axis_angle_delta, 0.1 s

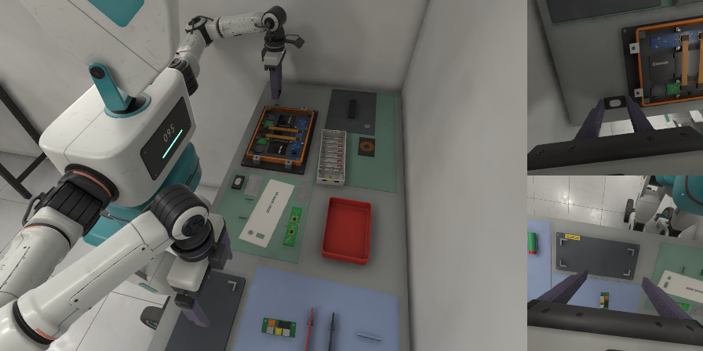R 343 -261 906, 1 1 -100, -3 100 1, 128. L 268 503 847, 0 -1 -100, 3 -100 1, 49. Base. Camera 545 -468 1519, -23 62 -75, 96 28 -6

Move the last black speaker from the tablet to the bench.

right position: 0.0 0.0 0.0
left position: -0.1 1.4 -1.9; rotation: 0.89 -0.45 -0.04 0.5; gripper: 3.9
base: 0.0 0.0 0.0
